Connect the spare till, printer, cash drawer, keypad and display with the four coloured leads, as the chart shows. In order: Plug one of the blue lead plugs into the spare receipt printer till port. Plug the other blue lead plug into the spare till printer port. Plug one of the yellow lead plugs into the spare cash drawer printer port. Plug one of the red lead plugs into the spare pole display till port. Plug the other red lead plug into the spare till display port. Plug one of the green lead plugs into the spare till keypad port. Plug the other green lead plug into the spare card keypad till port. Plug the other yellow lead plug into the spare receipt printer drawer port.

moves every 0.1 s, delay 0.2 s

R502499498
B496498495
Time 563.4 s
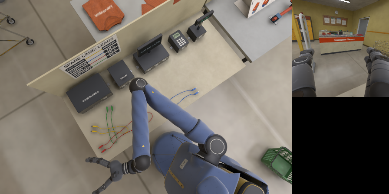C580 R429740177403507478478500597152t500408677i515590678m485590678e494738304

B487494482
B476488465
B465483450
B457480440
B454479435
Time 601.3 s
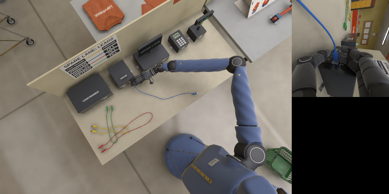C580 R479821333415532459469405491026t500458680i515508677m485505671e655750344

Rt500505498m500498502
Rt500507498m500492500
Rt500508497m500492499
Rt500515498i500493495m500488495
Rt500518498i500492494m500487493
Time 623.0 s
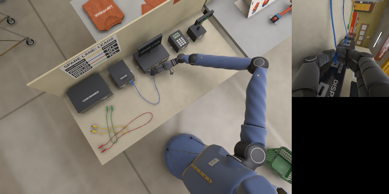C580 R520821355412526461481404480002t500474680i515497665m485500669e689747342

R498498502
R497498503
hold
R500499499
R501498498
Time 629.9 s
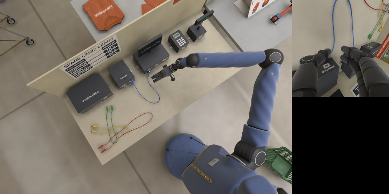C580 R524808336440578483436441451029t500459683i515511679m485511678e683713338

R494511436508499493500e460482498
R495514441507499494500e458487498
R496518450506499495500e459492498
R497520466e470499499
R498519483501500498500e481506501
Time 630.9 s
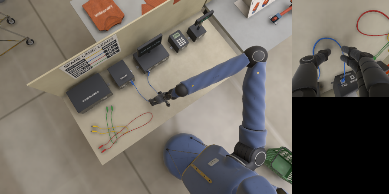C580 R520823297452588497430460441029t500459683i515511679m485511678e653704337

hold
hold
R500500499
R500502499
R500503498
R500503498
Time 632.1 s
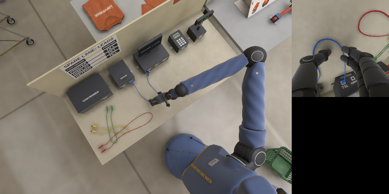C580 R520824297452588497430460441029t500460683i515511679m485511678e653705338

R500499499
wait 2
R502498496
R505498493
R509498489
R513498485
R515499482
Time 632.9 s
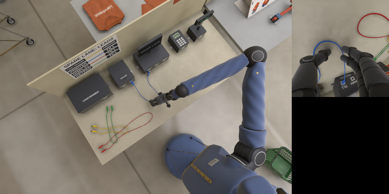C580 R521824295452588497430460441029t500459683i515511679m485511678e653705338

R516499481e507499500
R515499482
R514499483
R512499486
R509498488
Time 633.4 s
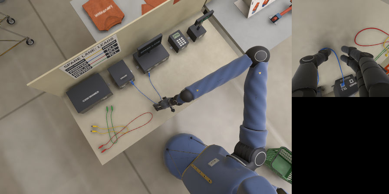C580 R529824287452588497430460441029t500459683i515511679m485511678e656704338

R505496492
R501494497
R498487501e504492497
R497481503
R497485502
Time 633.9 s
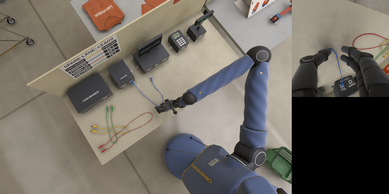C580 R532823283452588497430460441029t500459683i515511679m485511678e658704338

R499493500
hold
hold
R494499511502502497500
R488498525504505493500
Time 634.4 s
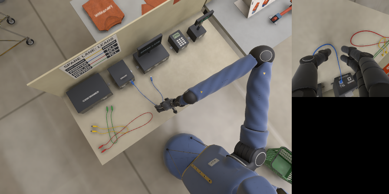C580 R531818284452588497430460441029t500459683i515511679m485511678e659700336

R484497534505509488500e463478489
R482497539507512485500e450475485
R481497541508514482500e439481483
R481498541507515479500
R481498540507515478500
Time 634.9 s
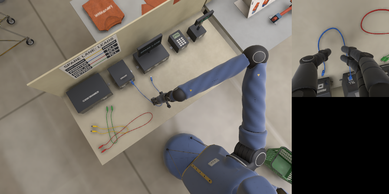C580 R525818301470595509416478450029t500459683i515511679m485510678e644692332

R482497539507515478500
R482498538506515479500e425497468
R482500539505514480500e425505466
R483503537504513481500e426513465
R486510532503511484500e431513462
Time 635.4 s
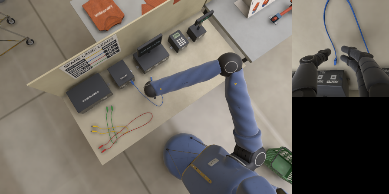C580 R516818324512597520405517474029t500459683i515511679m485510678e608687319

R489514526503508488500e441513463
R493515514503504493500e460516477
R497513505502502497500e478516490
R500507501
hold
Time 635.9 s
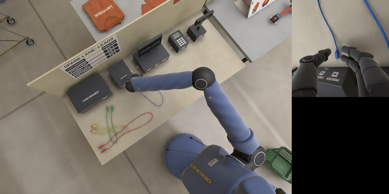C580 R511824337536591518408539489029t500459683i515511679m485510678e577693303

hold
R500499498
Rt500494496i500490494m500490494
Rt500492495
Ri500491494m500491494
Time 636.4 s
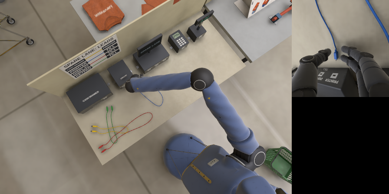C580 R511826337537591519408539490029t500459683i515511678m485510678e575694302

Rt500499497i500493495m500493495
Ri500495495m500495495
Ri500496496
hold
Ri500499499
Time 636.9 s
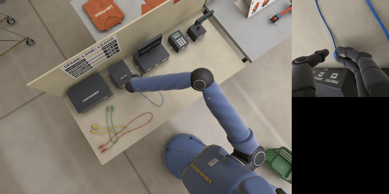C580 R511826337537591519408539490020t500454677i515497668m485496667e575694303

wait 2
R499499496500497499500
R498499494500494499500
R497499493500494500500
R498498494500495500500
R499498496
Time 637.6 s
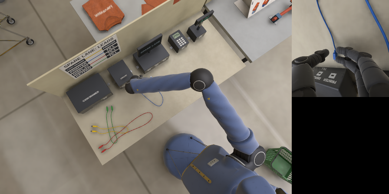C580 R510826336536591521409540485020t500454677i515496668m485496667e574694302

hold
R500499499
hold
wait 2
R500500503
R501502508
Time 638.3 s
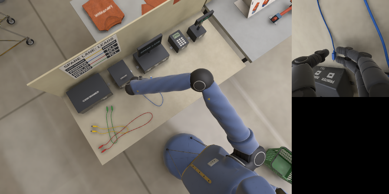C580 R510826335536591522410540482020t500454677i515496668m485496667e574693301

R502504509500501500500
R501504508
R501503506
R501502504
R502502502500501501500
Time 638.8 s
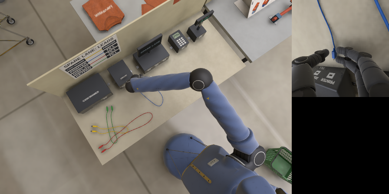C580 R510828340536591521410540482020t500454677i515496668m485496667e574695302

R502503501
R502504500500500500500
R502505499
R503505499
R503504499
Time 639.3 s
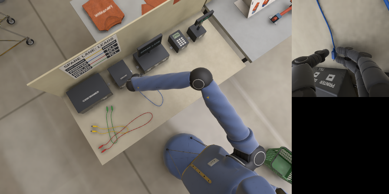C580 R511831341536591521410539483020t500454677i515496668m485496667e575697304

R502502499
R501501499
R500501499
hold
hold
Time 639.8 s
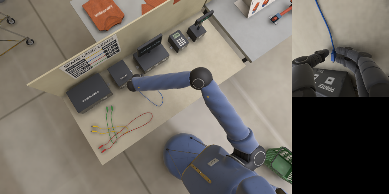C580 R512833341536591521410539483019t500454677i515495667m485496667e575698305

Ri500503501
Ri500504502
R501498499i500505502
R501498500i500506503
Ri500506503
Ri500505503
R500501499i500503503
R500502499i500502502
Ri500500502
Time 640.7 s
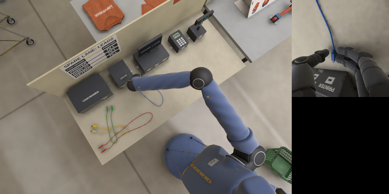C580 R512833341535591521410539483020t500454677i515497668m485496667e576698305

Ri500500501
hold
Ri500501499
Rt500512500i500503501
Rt500515502
Rt500515502i500499498
Rt500515500i500498496
Rt500517498i500498495
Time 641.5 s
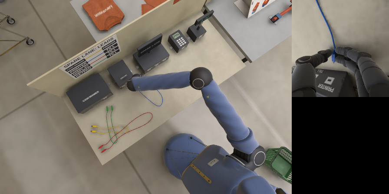C580 R512833341535591520409539483008t500465678i515495667m485496667e576699305

Rt500519497i500497496m500499500
Rm500496499
Ri500494498m500493497
Ri500492498m500490495
Ri500491499m500488493
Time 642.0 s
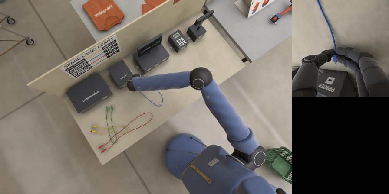C580 R512833342536591521410539483003t500472680i515497665m485499669e575699305

hold
hold
hold
R501493499500500502500i500500497m500496498e503496501
R501485500499499504500i500502497m500495496
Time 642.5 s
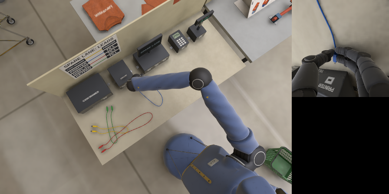C580 R512833342536591521410540483002t500471680i515494667m485498669e575699305

R502481500497498509500i500503498m500493495
R503482500496497514500i500497498m500489492
R505484500494497518500m500485490e558481529
R504485500493496520500e566485531
R503485500493496521500e572496535
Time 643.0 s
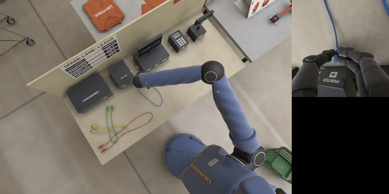C580 R513826342521596518405524478003t500474680i515499667m485500669e588691311

R504486500492496522500e575507536
R504487501491495522500e577514534
R505488501491495522500e576520530
R506489502491496522500
R506489502491496522500
